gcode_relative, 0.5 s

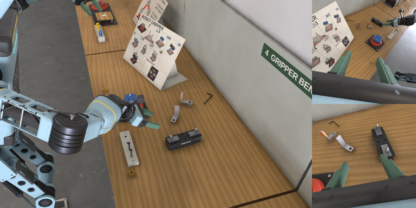R 604 -217 108, 80 5 -59, 7 -100 0, 75. L 466 393 369, 44 -69 -57, -84 -54 0, 60. Base. Camera 345 -1103 938, 23 75 -63, 96 -29 1

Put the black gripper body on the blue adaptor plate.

T1 G91 G1 X63.9 Y-59.3 Z-13.0 A-0.3 B-1.1 C1.2 S74.8
